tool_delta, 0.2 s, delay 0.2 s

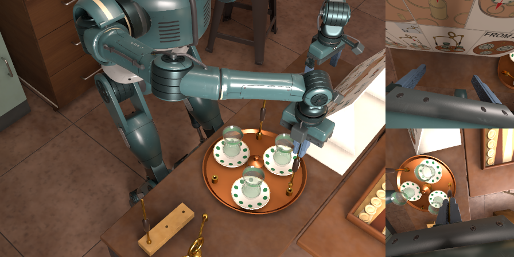R 251 921 701, -1 100 -1, 77 0 -64, 5. L 372 988 1046, 0 100 1, -77 1 -64, 110. Base. Camera 1119, -1 77 64, 100 1 0

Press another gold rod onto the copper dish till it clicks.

R503501501500500500495 L500500500 B500500500
